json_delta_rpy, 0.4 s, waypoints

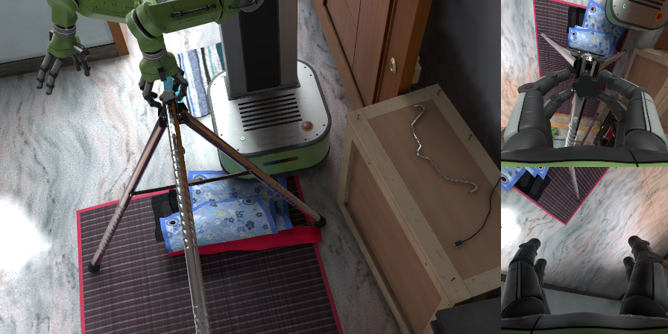R 217 -630 810, 22 -32 -92, 67 -64 38, 126, tips 18 -74 147, 18 74 147, -18 74 147, -18 -74 147. L 418 -335 882, 3 0 -100, -18 98 -1, 41, tips 19 29 147, 18 -28 146, -18 -28 147, -18 28 146. Camera 1465 -229 2064, -55 5 -84, 19 98 -6

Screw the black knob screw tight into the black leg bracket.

{"right": {"position": {"x": 0.1, "y": -0.3, "z": -0.7}, "rotation": {"roll": 0.0, "pitch": 0.1, "yaw": 0.3}}, "left": {"position": {"x": 0.2, "y": 0.1, "z": -0.3}, "rotation": {"roll": -1.2, "pitch": 0.4, "yaw": 48.7}, "grip": 0.21, "thumb": {"thumb_x": 0.0, "thumb_y": -6.7, "thumb_z": 0.0}, "index": {"index_x": 0.0, "index_y": 6.2, "index_z": 0.2}, "middle": {"middle_x": 0.0, "middle_y": 5.8, "middle_z": 0.0}, "ring": {"ring_x": 0.0, "ring_y": -5.2, "ring_z": 0.2}}}
